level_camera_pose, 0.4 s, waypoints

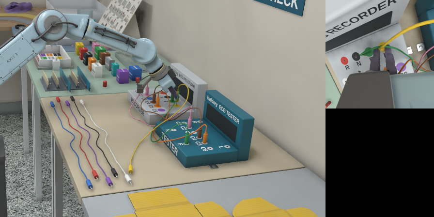R 87 576 1605, 61 78 12, 20 0 -98, 11. Base. Camera 659, 3 37 93, 100 -8 0
R522644651561578512520500402011 B500500500

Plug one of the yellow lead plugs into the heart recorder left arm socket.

R522648651561578512519500402000
